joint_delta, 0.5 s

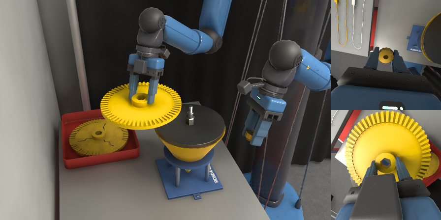R joints 2 8 116 6 -104 -14, 530 -206 371, 35 9 -93, 26 -97 0, 52. L joints -12 0 124 0 -103 155, 469 132 356, 33 -7 -94, -58 -80 -15, 37. Torso joints 842. Base. Camera 1176 433 941, -63 -53 -56, -65 76 0

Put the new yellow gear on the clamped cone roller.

R385373682470450569490 L499499502500500500490 B500500500
